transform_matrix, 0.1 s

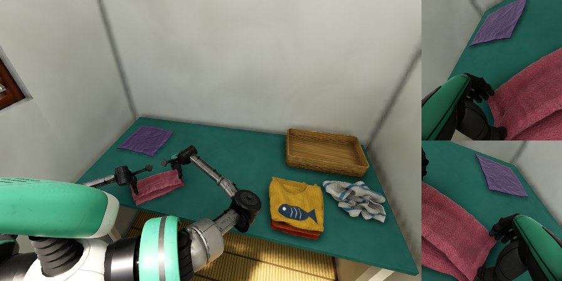R 592 -204 855, -2 10 -100, 93 38 1, 59, tips 15 9 124, 21 84 125, 4 84 125, -12 85 121, -28 87 109. L 537 1 852, 3 0 -100, -95 -31 -3, 61, tips 16 -9 125, 21 -84 125, 4 -84 125, -12 -85 122, -27 -87 109. Base. Camera -174 -298 1651, 78 -9 -62, -14 -99 -4
right matrix: -0.375 0.927 -0.024 0.592 0.922 0.375 0.095 -0.204 0.097 0.014 -0.995 0.855; gripper: 0.059; thumb: 0.015 0.009 0.124; index: 0.021 0.084 0.125; middle: 0.004 0.084 0.125; ring: -0.012 0.085 0.121; little: -0.028 0.087 0.109
left matrix: 0.308 -0.951 0.028 0.537 -0.951 -0.308 0.001 0.001 0.007 -0.027 -1.000 0.852; gripper: 0.061; thumb: 0.016 -0.009 0.125; index: 0.021 -0.084 0.125; middle: 0.004 -0.084 0.125; ring: -0.012 -0.085 0.122; little: -0.027 -0.087 0.109
base: 0.000 0.000 0.000

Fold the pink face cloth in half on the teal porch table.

right middle: 0.004 0.083 0.125
left matrix: 0.308 -0.951 0.029 0.535 -0.951 -0.309 0.002 0.001 0.007 -0.028 -1.000 0.851; gripper: 0.055; thumb: 0.014 -0.013 0.125; index: 0.021 -0.079 0.125; middle: 0.004 -0.079 0.125; ring: -0.012 -0.080 0.122; little: -0.027 -0.083 0.109
